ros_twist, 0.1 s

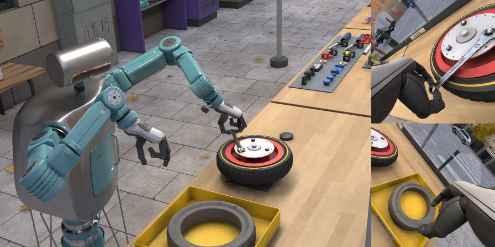R 447 -259 271, 0 0 -100, 100 -1 0, 32, tips 16 15 124, 15 79 126, 6 44 74. L 580 240 111, 0 0 -100, -95 -31 0, 7, tips 20 -30 108, 19 -59 107, 6 -45 63. Base. Camera 924 -1472 1020, -26 86 -44, 96 26 -8

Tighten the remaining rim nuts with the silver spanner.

right_twist: {linear: {x: 0.000, y: 0.000, z: 0.000}, angular: {x: 0.00, y: 0.00, z: 0.00}}
right_gripper: {position: 0.031}
right_thumb: {thumb_x: 0.000, thumb_y: 0.000, thumb_z: 0.000}
right_index: {index_x: 0.000, index_y: 0.000, index_z: 0.000}
right_middle: {middle_x: 0.000, middle_y: 0.000, middle_z: 0.000}
left_twist: {linear: {x: 0.030, y: 0.006, z: 0.007}, angular: {x: -0.05, y: -0.04, z: -0.22}}
left_gripper: {position: 0.000}
left_thumb: {thumb_x: 0.000, thumb_y: 0.000, thumb_z: 0.000}
left_index: {index_x: 0.000, index_y: 0.000, index_z: 0.000}
left_middle: {middle_x: 0.000, middle_y: 0.000, middle_z: 0.000}
cmd_vel: {linear: {x: 0.000, y: 0.000}, angular: {z: 0.00}}
